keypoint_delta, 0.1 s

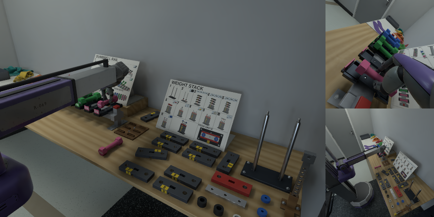R -316 485 1174, 1 100 0, -84 1 55, 17, tips 15 31 122, 23 63 123, 6 63 123, -8 29 64, -17 31 56. Base. Camera 630, 1 41 91, 100 -2 0

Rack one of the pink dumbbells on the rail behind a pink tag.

R501507499486501508511500492t501518494i499492498m499491496r500500499l501499501 B500500500
